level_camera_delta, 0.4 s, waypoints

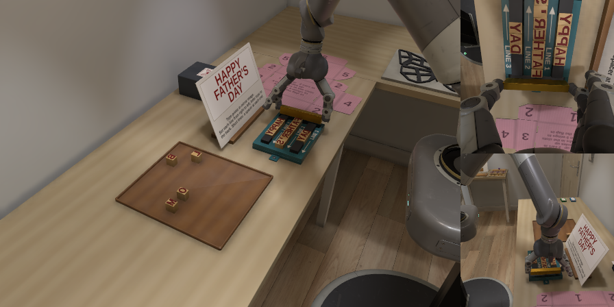R 214 638 1007, -5 99 -13, -87 2 49, 126, tips 0 -78 176, 30 99 175, 0 71 178, -30 99 175. Camera 697, 0 63 78, 100 0 0

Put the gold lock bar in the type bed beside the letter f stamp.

R498507496500500500485t500508502i500500500m500487501r500500500
